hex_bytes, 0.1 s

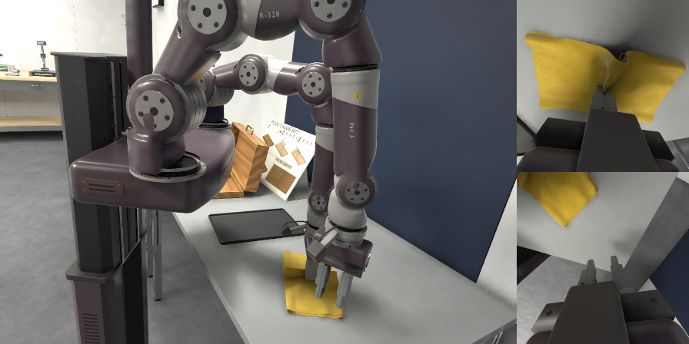R 174 406 494, -1 100 1, 84 1 -53, 29. L 190 537 728, 0 100 0, -6 0 -100, 4. Base. Camera 562, 3 34 94, 100 -9 0

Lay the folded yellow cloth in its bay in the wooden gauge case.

800800800800800800AFC8037FD726800800800F2A800800800
